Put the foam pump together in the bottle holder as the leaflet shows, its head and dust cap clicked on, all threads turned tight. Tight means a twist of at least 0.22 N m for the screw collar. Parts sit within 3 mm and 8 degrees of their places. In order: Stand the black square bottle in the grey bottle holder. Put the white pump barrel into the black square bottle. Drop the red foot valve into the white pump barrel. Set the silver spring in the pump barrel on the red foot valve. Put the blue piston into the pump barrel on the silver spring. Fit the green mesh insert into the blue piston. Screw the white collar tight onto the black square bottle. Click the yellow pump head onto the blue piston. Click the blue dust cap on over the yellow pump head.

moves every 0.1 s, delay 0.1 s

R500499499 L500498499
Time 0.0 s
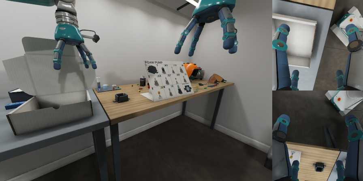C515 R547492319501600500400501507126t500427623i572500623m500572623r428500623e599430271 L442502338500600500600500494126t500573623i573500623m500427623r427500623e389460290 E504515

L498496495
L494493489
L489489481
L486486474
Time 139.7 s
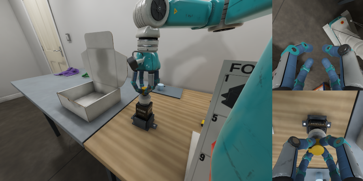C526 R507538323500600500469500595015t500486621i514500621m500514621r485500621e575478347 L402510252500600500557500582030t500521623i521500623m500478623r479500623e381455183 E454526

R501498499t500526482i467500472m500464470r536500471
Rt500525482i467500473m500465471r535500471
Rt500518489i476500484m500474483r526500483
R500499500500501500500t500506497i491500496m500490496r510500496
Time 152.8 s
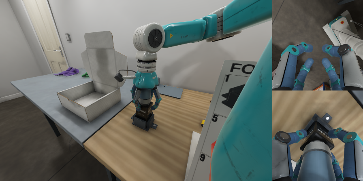C526 R507552323500600500559500580060t500463623i536500623m500537623r463500623e574485347 L402510252500600500557500582030t500521623i521500623m500478623r479500623e381455183 E454526

R501511500
R502513500
R502513499
R502511499
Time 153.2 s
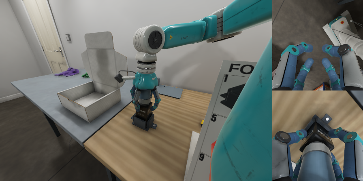C526 R507553323499600501559500580060t500463623i537500623m500537623r463500623e574486347 L402510252500600500557500582030t500521623i521500623m500478623r479500623e381455183 E454526

R502503499
R502491499
R502475499e502482502
R501461499
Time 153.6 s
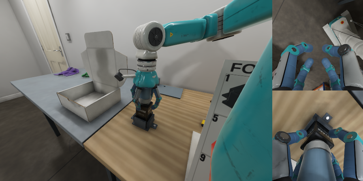C526 R507550323500600500560500580060t500463623i537500623m500537623r463500623e574485347 L402510252500600500557500582030t500521623i521500623m500478623r479500623e381455182 E454526

R501461499
R501469499
R501483500
hold
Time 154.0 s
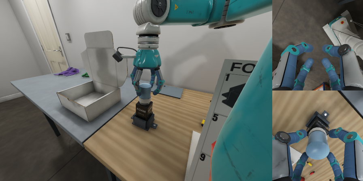C526 R507535323500600500560500580060t500463623i537500623m500537623r463500623e575475347 L402510252500600500557500582030t500521623i521500623m500478623r479500623e381454183 E454526

R500498499
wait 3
Rt500505500i496500500m500495500r505500500
R501499500
Rt500505500i496500500m500495500r505500500
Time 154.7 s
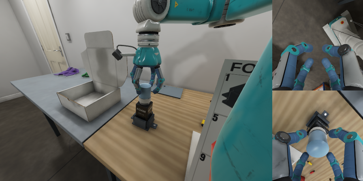C526 R507535323500600500560500580058t500464623i536500623m500536623r464500623e575475347 L402510252500600500557500582030t500521623i521500623m500478623r479500623e381454183 E454526

Rt500505500i496500500m500495500r505500500
Rt500505500i496500500m500495500r505500500
Rt500505500i496500500m500495500r505500500
Rt500505500i496500500m500495500r505500500
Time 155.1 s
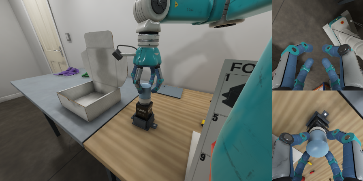C526 R507535323500600500560500580044t500472623i531500623m500529623r471500623e575475347 L402510252500600500557500582030t500521623i521500623m500478623r479500623e381454183 E454526

Rt500505500i496500500m500495500r505500500
Rt500503500i496500500m500495500r505500500
Rt500499500i496500501m500500499r501500500
Ri499500500m500500499
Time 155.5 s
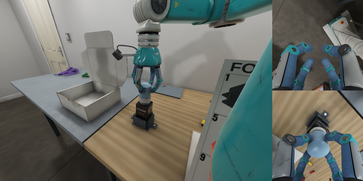C526 R507535323500600500560500580038t500475624i527500623m500526624r475500624e575475347 L402510252500600500557500582030t500521623i521500623m500478623r479500623e381454183 E454526

Rt500505498i496500499m500493498r507500498
Rt500508497i493500497m500490497r510500496
Rt500506498i495500498m500492498r508500497
R500498499i495500498
R500496499t500505499
hold
R501497500
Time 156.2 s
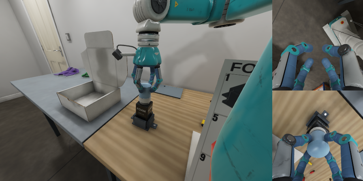C526 R507535323500600500560500580037t500475623i526500623m500526623r476500623e575475347 L402510252500600500557500582030t500521623i521500623m500478623r479500623e381454183 E454526

hold
hold
hold
R500500499
R500502499
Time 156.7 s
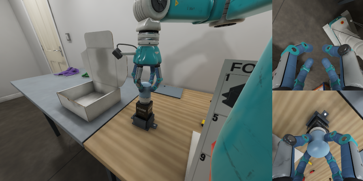C526 R507534323500600500560500580037t500476623i526500623m500526623r476500623e575474347 L402510252500600500557500582030t500521623i521500623m500478623r479500623e381454183 E454526

hold
hold
hold
R501499500500501500500t500503499i497500499m500496499r503500499
Rt500501500i499500500m500499500r501500500
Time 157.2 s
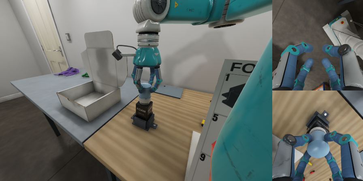C526 R507535323500600500560500580037t500475623i526500623m500526623r475500623e575475347 L402510252500600500557500582030t500521623i521500623m500478623r479500623e381454183 E454526

R501499500500501500500t500498500i502500500m500502500r499500500
R501498500500501500500t500497500i503500500m500503500r497500500
R500491499t500496500i504500500m500504500r496500500
R501483499500499501500t500492500i508500500m500508500r492500500
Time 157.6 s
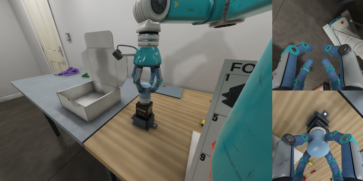C526 R507534323500600500561500579043t500472624i529500623m500529623r473500624e575474347 L402510252500600500557500582030t500521623i521500623m500478623r479500623e381454183 E454526

R503473499500498500500t500486500i514500500m500514500r486500500
R507467498i511500500m500511499
R514464496
R520464496m500503500
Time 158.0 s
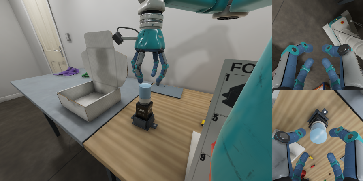C526 R509523322500600500560500580066t500460624i540500623m500540623r461500624e577469346 L402510252500600500557500582030t500521623i521500623m500478623r479500623e381454183 E454526

R522468495
R520473495
R515480497
R510485498
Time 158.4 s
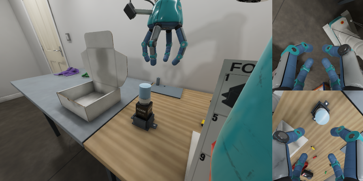C526 R517510321500600500560500580070t500458624i541500623m500542623r459500624e586459341 L402510252500600500557500582030t500521623i521500623m500478623r479500623e381454183 E454526

R506491499
hold
hold
hold
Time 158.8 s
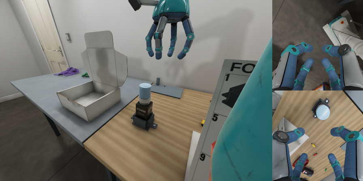C526 R520507320500600500560500580070t500458624i541500623m500542623r459500624e590457339 L402510252500600500557500582030t500521623i521500623m500478623r479500623e381454183 E454526

hold
hold
hold
hold
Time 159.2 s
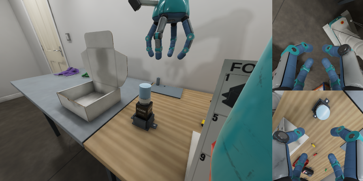C526 R519508320500600499560500580070t500458624i541500623m500542623r459500624e589457339 L402510252500600500557500582030t500521623i521500623m500478623r479500623e381454183 E454526

hold
hold
hold
hold
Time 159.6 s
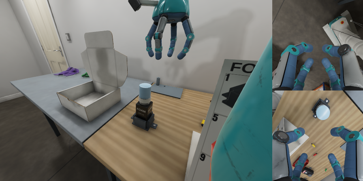C526 R519508320500600499560500580070t500458624i541500623m500542623r459500624e589457339 L402510252500600500557500582030t500521623i521500623m500478623r479500623e381454183 E454526

done
